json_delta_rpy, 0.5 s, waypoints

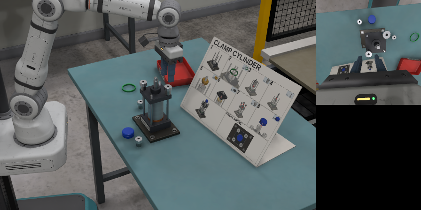R 550 -117 234, -1 0 -100, -32 95 0, 37. Camera 336 -1386 1027, 12 81 -58, 99 -14 0

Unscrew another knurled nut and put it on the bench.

{"arm": {"position": {"x": 2.4, "y": 2.1, "z": -44.6}, "rotation": {"roll": -0.1, "pitch": -0.6, "yaw": -17.1}, "grip": 0.12}}
